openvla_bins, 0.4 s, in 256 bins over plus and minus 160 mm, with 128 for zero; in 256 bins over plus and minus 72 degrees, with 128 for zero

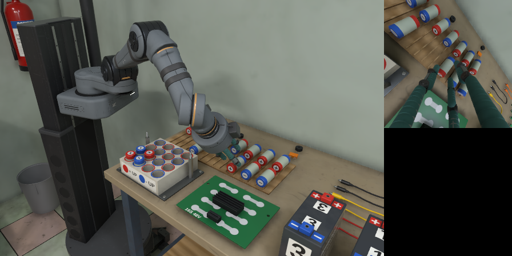R 127 87 912, 43 44 79, 49 -85 20, 47. Base. Camera 563, 0 -89 -46

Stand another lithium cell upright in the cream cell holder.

129 131 129 128 128 128 93 128 128 128
